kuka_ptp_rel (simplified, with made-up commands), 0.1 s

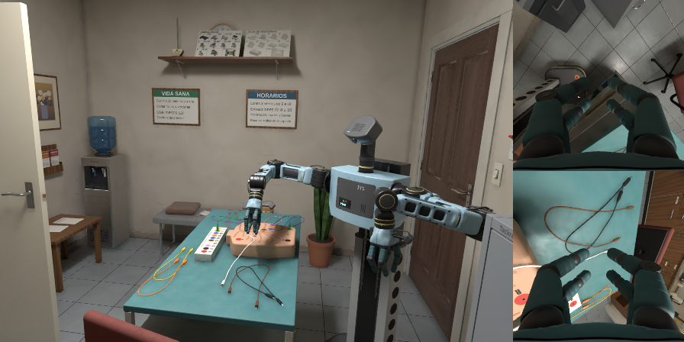R joints 102 80 -102 122 92 -54 0, 485 -238 175, 41 38 -83, 62 54 56, 23, tips 18 -20 131, 19 20 131, -19 20 131, -19 -19 131. L joints 86 79 -71 126 -86 107 47, 371 321 207, -1 10 -99, 100 0 -1, 23, tips 19 20 131, 19 -20 131, -19 -20 131, -19 20 131. Torso joints 687. Base. Camera 1268 847 693, -58 -79 -19, -81 59 2

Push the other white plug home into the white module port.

R: PTP_REL {A1 -0.82, A2 -2.19, A3 0.31, A4 -2.54, A5 0.35, A6 1.81, A7 4.05}
R: GRIP(23.4)
